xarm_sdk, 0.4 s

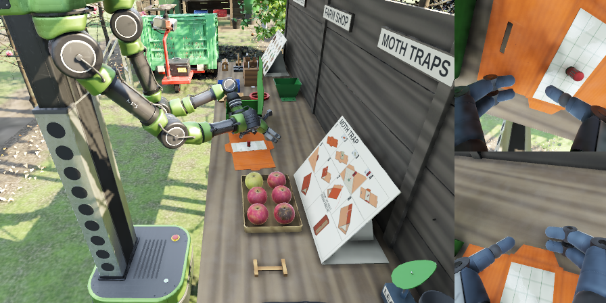R 681 217 43, 67 32 -67, 41 -91 -2, 44, tips 0 -31 130, 12 30 131, -12 30 131. L 511 246 29, 2 -4 -100, 43 -90 4, 43, tips 0 31 129, 12 -30 131, -12 -30 131. Base. Camera 509 -1011 732, -4 85 -53, 100 2 -3
right.set_servo_cartesian([681.1, 217.2, 43.4, -178.4, -48.1, 23.0])
right.set_gripper_position(297)
right.move_thumb(0.0, -31.3, 129.6)
right.move_index(11.5, 29.8, 130.8)
right.move_middle(-11.5, 30.0, 131.2)
left.set_servo_cartesian([511.0, 246.0, 28.8, 177.5, 0.0, 25.8])
left.set_gripper_position(292)
left.move_thumb(0.0, 30.6, 129.0)
left.move_index(11.5, -29.8, 130.6)
left.move_middle(-11.5, -29.9, 130.6)
base.move(0.0, 0.0, 0.0)

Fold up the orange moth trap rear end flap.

right.set_servo_cartesian([681.1, 218.5, 20.6, -178.4, -48.0, 23.5])
right.set_gripper_position(295)
right.move_thumb(0.0, -31.6, 129.6)
right.move_index(11.5, 29.7, 130.9)
right.move_middle(-11.5, 29.7, 131.1)
left.set_servo_cartesian([510.6, 246.9, 6.0, 177.5, 0.0, 26.3])
left.set_gripper_position(295)
left.move_thumb(0.0, 30.9, 128.9)
left.move_index(11.5, -30.4, 130.6)
left.move_middle(-11.5, -29.8, 130.6)
base.move(0.0, 0.1, 0.0)
